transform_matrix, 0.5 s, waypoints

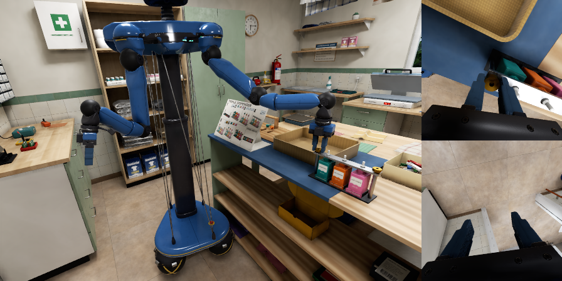R 325 -472 181, 22 -23 -95, 96 20 18, 69. L 612 524 141, 0 0 -100, 91 41 0, 27. Base. Camera 1264 -246 555, -88 32 -36, 36 93 -5
right matrix: -0.146 0.964 0.223 0.325 0.952 0.198 -0.232 -0.472 -0.268 0.178 -0.947 0.181; gripper: 0.069
left matrix: -0.406 0.914 -0.004 0.612 0.914 0.406 0.000 0.524 0.002 -0.004 -1.000 0.141; gripper: 0.027
base: 0.000 0.000 0.000

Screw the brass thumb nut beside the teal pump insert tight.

right matrix: -0.146 0.964 0.222 0.326 0.952 0.198 -0.233 -0.471 -0.268 0.177 -0.947 0.181
left matrix: -0.229 0.973 -0.004 0.612 0.973 0.229 -0.001 0.525 0.000 -0.004 -1.000 0.139; gripper: 0.020
base: 0.000 0.000 0.001
